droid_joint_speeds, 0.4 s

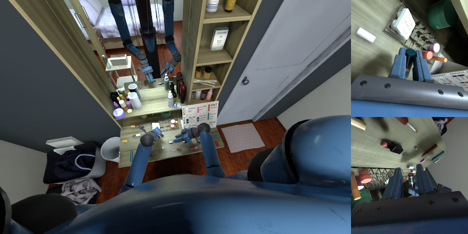R joints 5 -9 101 47 -88 -59, 404 -78 103, 12 73 -67, -83 44 34, 29. L joints -24 -9 107 -5 -60 -125, 484 49 116, 59 -19 -78, 34 -82 46, 19. Torso joints 731. Base. Camera 98 -13 893, 52 -10 -85, -19 -98 0

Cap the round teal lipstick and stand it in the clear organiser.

[0.67, -0.04, 0.04, -0.42, -0.49, -1.12, 0.69, -0.41, 0.10, -0.37, -1.25, 0.62, 0.47, 1.00, 0.000, 0.000, 0.000, 0.000]
